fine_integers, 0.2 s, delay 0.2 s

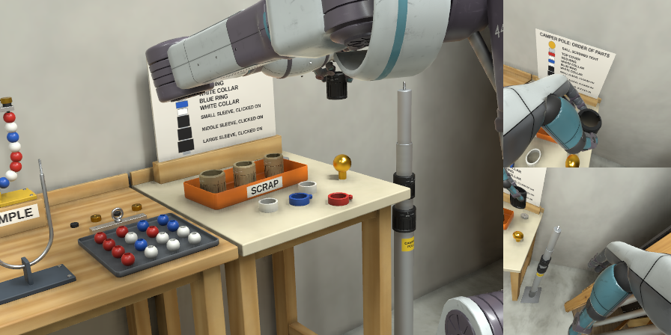R 540 -364 1166, 0 0 -100, 100 0 0, 119, tips 21 -14 152, 30 130 154, 6 130 155. L 785 19 1106, 56 -43 -71, -60 -80 1, 29, tips 21 -24 153, 22 -92 155, 9 -56 79. Camera -815 522 1367, 95 -15 -29, -18 -98 -7
53969,-36367,116579,-22199,-22209,58,11900,2128,-1359,15191,2994,12959,15360,574,13027,15451,78468,1885,110553,25586,-8419,10542,2922,2117,-2405,15297,2170,-9175,15450,896,-5561,7885

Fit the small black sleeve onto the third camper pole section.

53983,-36390,116598,-22192,-22213,27,11900,2124,-1353,15192,2996,12954,15362,572,13023,15453,75055,-7682,114869,24148,-10645,9889,1392,2428,-5603,14480,2667,-6004,14557,896,-5563,7876
